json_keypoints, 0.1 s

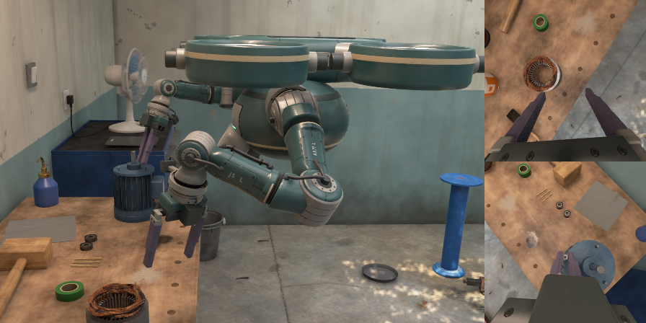R 405 -264 203, 29 30 -91, 71 -70 -1, 10. L 277 348 178, 23 -19 -95, -80 -59 -8, 80. Camera 202 1247 612, -6 -96 -26, -100 6 2
{"right": {"points": [369.9, -300.2, 312.4, 394.2, -253.5, 203.6, 415.4, -274.5, 203.4]}, "left": {"points": [249.1, 370.5, 292.6, 237.2, 318.2, 174.2, 317.3, 377.5, 182.2]}}

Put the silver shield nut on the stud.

{"right": {"points": [365.4, -326.7, 307.8, 389.8, -282.5, 198.5, 405.2, -295.8, 198.5]}, "left": {"points": [249.3, 370.5, 293.0, 237.5, 318.3, 174.5, 317.6, 377.6, 182.6]}}
